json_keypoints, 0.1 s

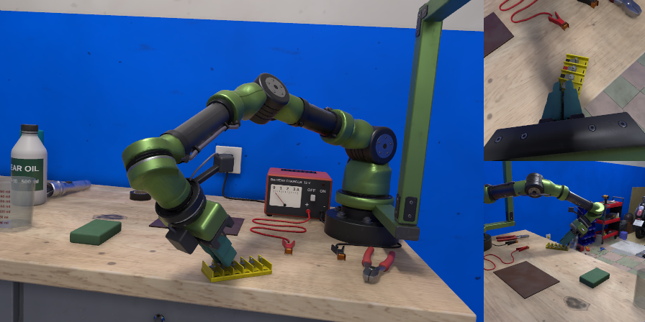R 277 320 936, -38 -60 -71, -85 53 0, 8. Camera 192 920 1157, 11 -99 -11, -99 -12 7
{"arm": {"points": [322.7, 391.3, 1020.6, 289.1, 312.2, 935.8, 265.7, 326.9, 935.8]}}

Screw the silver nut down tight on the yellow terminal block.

{"arm": {"points": [330.3, 385.4, 1019.6, 286.8, 311.4, 934.8, 267.5, 327.0, 934.8]}}
